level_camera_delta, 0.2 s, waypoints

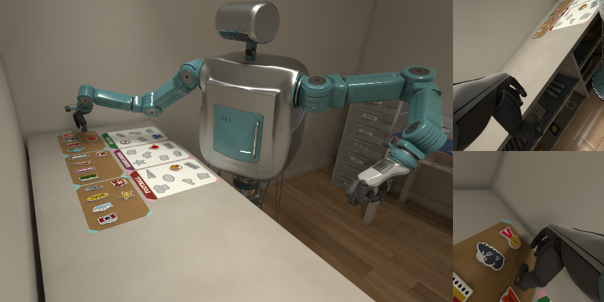R -672 507 1248, 0 100 0, -69 0 72, 25, tips 16 19 106, 16 74 107, 6 44 74. L 388 403 595, 0 100 0, 94 0 33, 28, tips 16 -17 107, 16 -76 107, 6 -44 75. Base. Camera 535, 3 41 91, 100 -7 0

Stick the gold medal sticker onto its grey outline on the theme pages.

R468505499501517500501t500500500i500500500m500499500 L500500500500500500501t500500499i500500500m500500500 B500500500
